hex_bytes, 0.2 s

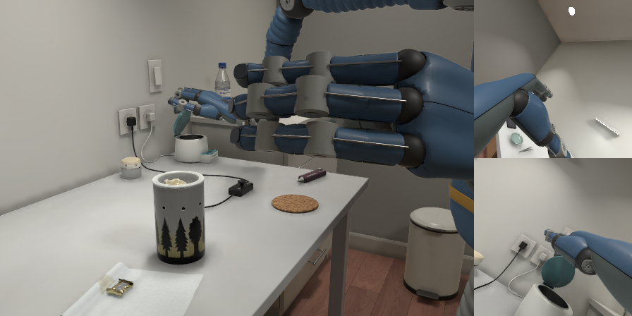R -194 300 1551, -76 58 31, -54 -82 22, 0, tips 106 152 127, 41 130 168, 8 136 178, -24 126 169. L 68 76 468, -83 15 53, 55 38 75, 154, tips 26 17 196, 37 -167 199, 7 -168 200, -22 -169 194. Camera 429, 0 26 96, 100 0 0

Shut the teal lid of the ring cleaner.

8006AE78C86B80E7F9FFF80080080080080080080080080080C8058018018018027FF800800000800800800800800800800800800800800800
